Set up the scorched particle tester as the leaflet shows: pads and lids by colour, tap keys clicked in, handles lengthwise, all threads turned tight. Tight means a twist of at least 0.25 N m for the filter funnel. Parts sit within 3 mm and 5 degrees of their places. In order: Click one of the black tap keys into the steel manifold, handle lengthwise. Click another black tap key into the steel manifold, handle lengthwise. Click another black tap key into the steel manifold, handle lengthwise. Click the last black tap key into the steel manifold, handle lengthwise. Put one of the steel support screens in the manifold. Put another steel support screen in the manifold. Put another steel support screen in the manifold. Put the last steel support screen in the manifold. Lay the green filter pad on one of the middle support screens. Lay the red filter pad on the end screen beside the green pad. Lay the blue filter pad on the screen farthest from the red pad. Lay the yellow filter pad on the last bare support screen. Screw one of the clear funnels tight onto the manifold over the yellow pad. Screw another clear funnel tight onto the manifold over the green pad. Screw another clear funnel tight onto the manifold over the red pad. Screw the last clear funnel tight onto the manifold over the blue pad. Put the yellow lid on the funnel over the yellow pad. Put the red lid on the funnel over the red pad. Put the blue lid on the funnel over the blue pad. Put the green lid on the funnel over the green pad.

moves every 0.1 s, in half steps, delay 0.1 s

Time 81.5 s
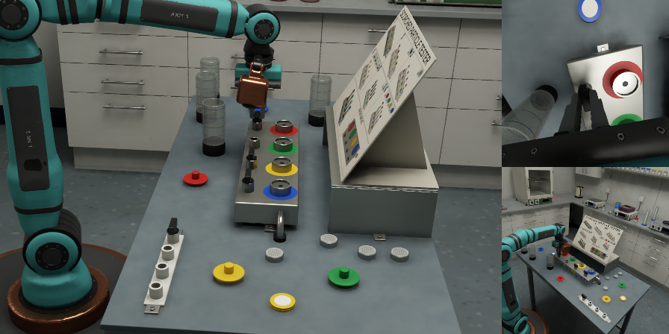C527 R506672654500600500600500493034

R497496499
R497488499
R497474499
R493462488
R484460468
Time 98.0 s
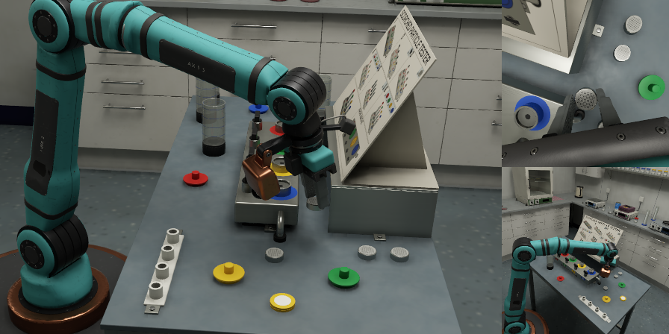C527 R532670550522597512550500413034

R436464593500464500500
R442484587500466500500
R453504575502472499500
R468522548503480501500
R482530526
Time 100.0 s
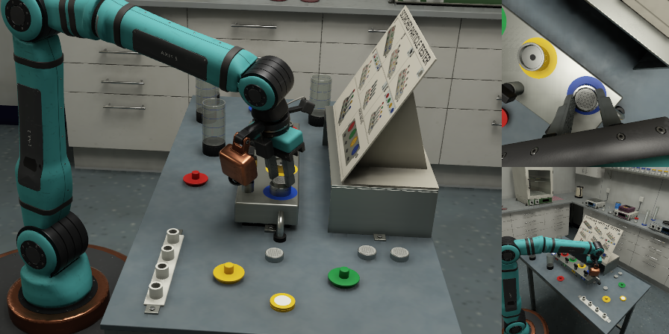C527 R518674571518597519572500431034

hold
R498500501500500500520
hold
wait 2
R496488499
R494476494
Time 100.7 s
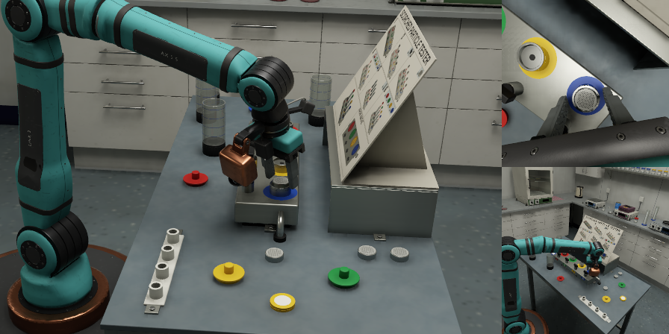C527 R518675571518597519572500430054

R491466480496494501500
R488466460495486504500
R486476439492476507500
R484494416488470509500
R485512406486464509500
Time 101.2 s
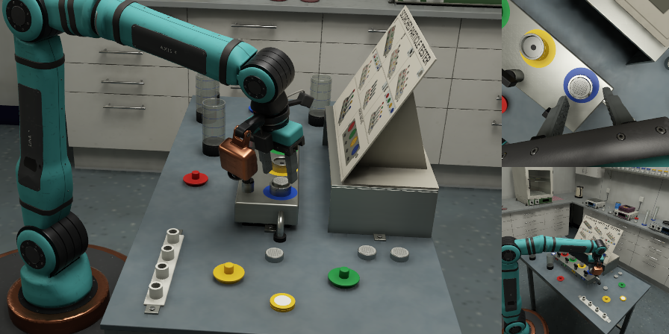C527 R516669563513598517578500438054

R485524401484462510500
R489532400484460508500
R490538402482460509500
R491544410483462506500
R492552420483464506500
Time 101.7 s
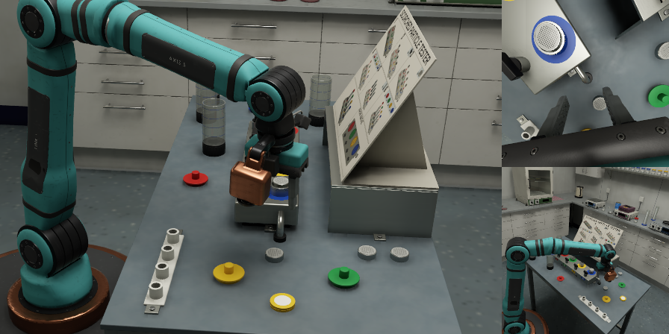C527 R514675541503600508593500463054

R495554438484472504500
R496550461488480502500
R496538482
hold
hold
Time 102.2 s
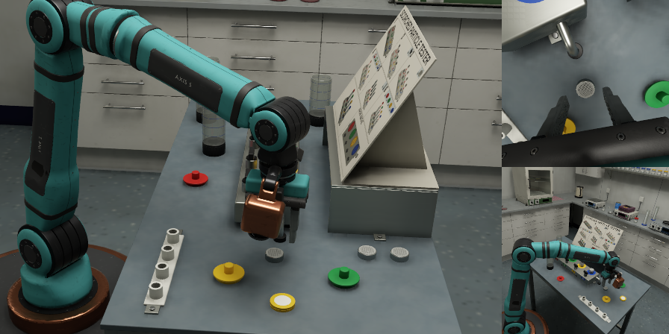C527 R513686531500600500598500480054

R500498500
hold
hold
hold
R499516503
R499534503
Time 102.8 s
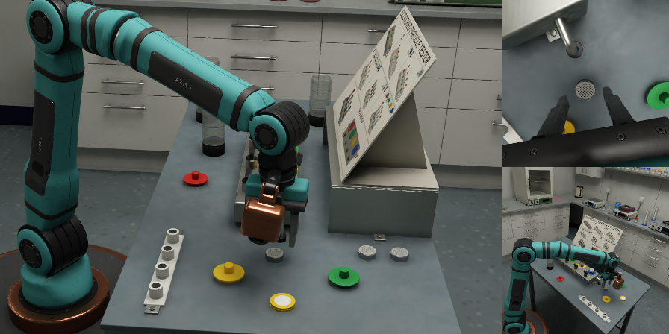C527 R513687530500600500598500480054

R499540503
R498530501
R498514501
hold
hold
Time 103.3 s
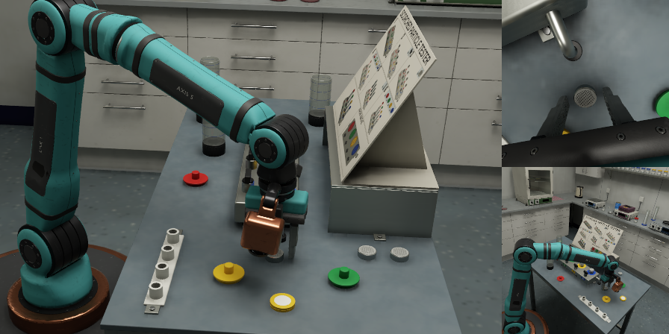C527 R513693531500600500598500480054

hold
R498498501500500500460
R498498501500500500460
R498498501500500500460
R498498501500500500490
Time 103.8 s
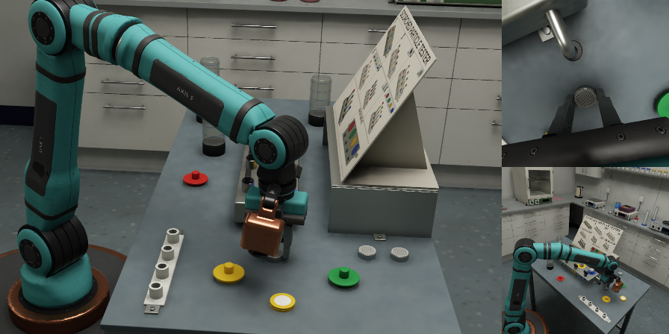C527 R513694531500600500598500480034

R499494503500500500490
R499480503500498500490
R499458504500496500500
R500428513500486500500
R501404525500476500500
R501398544500468500500
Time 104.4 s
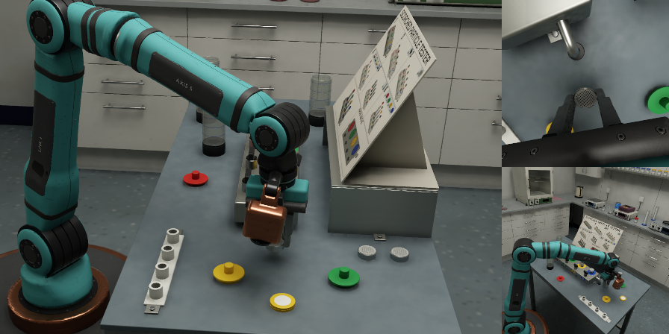C527 R514683532500600500599500487034

R504404563500464500500
R507420585500462500500
R508434604500460500500
R510450620502458499500
R510464628502458499500
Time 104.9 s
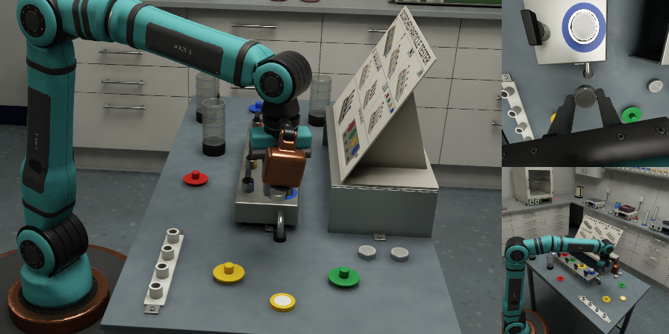C527 R515666551500600499599500516034

R512478632502458499500
R511488634502458499500
R511494636502458499500
R511500634502458499500
R510510628502460499500
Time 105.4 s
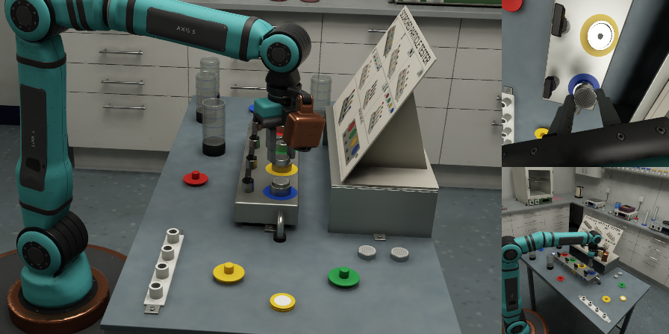C527 R518664581500600499588500547034

R508522616502464499500
R505532585502476499500
R501536551502486499500
R501526521
hold
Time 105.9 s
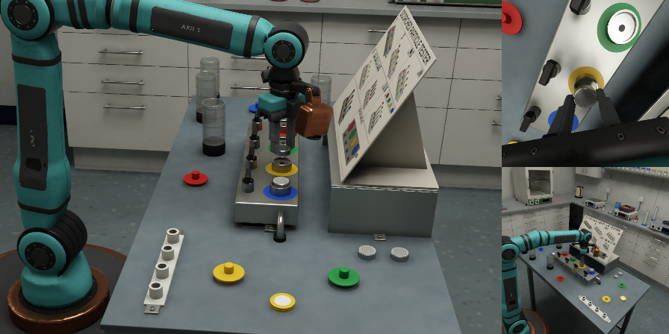C527 R519670598500600500578500562034

hold
R498498501
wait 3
R497498499
hold
hold
R497504499
R497510499
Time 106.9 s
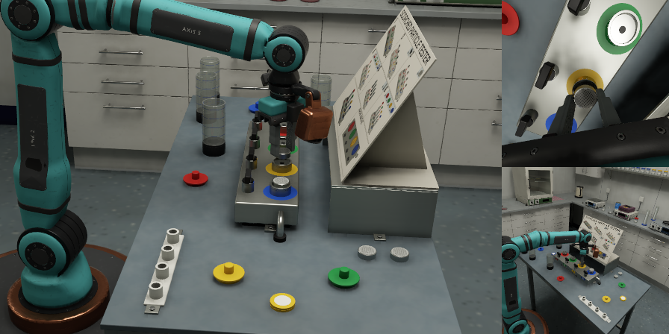C527 R519671598500600500578500562034

R497514499
R496516499
R496516499
R496516499
hold
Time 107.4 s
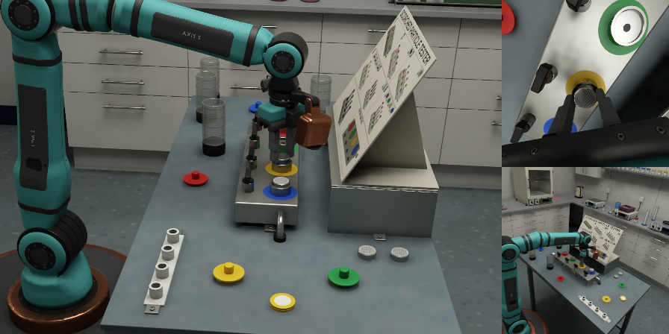C527 R519675598500600500578500562034

hold
hold
R498502501500500500520
hold
hold
hold
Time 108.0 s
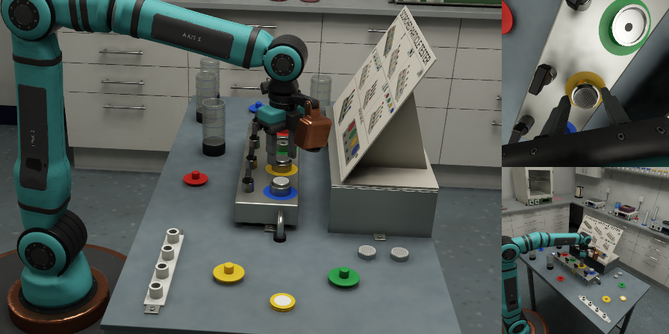C527 R519676598500600500578500562054

R497488499
R497472497
R494460483500496500500
R489454457500492500500
R482460426500484500500
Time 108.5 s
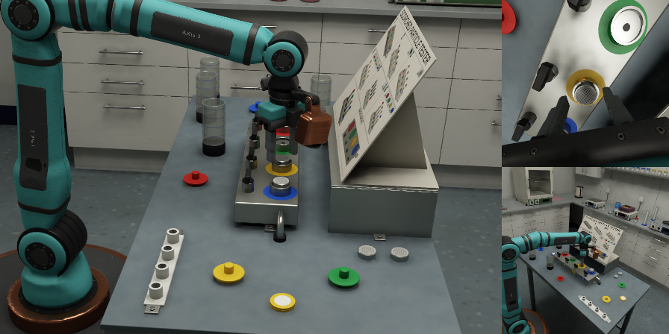C527 R519671596500600500578500563054

R478472397500476500500
R472486381500470500500
R473498374498468501500
R479502371498468501500
R492506373498468501500
